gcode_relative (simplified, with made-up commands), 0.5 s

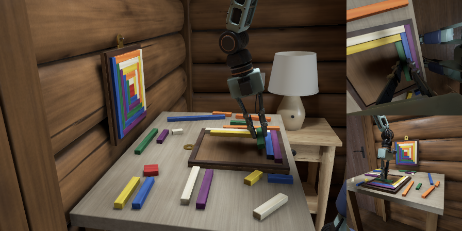R 345 -98 67, -28 0 -96, -96 0 28, 19. Base. Camera 375 802 403, 24 -92 -30, -97 -24 -5

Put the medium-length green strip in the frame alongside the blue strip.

G91 G1 X-1.3 Y2.2 Z-13.1 A0.0 B0.0 C0.0 S13.3
